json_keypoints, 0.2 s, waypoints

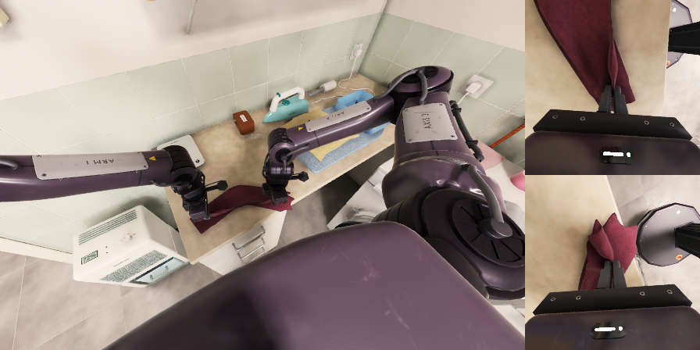R 374 -221 890, 6 -1 -100, -97 24 -7, 4. L 431 27 891, -6 2 -100, -97 23 6, 4. Base. Camera 120 -35 1492, 51 -27 -82, -47 -88 0
{"right": {"points": [366.0, -219.5, 1009.9, 385.2, -223.9, 890.9, 362.4, -218.2, 889.4]}, "left": {"points": [437.6, 24.7, 1010.9, 418.7, 29.6, 891.9, 442.4, 24.0, 890.4]}, "base": [0.0, 0.0, 0.000]}

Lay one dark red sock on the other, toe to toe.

{"right": {"points": [358.9, -218.5, 1006.0, 379.9, -223.6, 887.3, 355.1, -217.3, 885.4]}, "left": {"points": [431.2, 26.6, 1007.2, 411.0, 32.0, 888.2, 436.8, 25.8, 886.6]}, "base": [-0.1, 0.0, 0.000]}
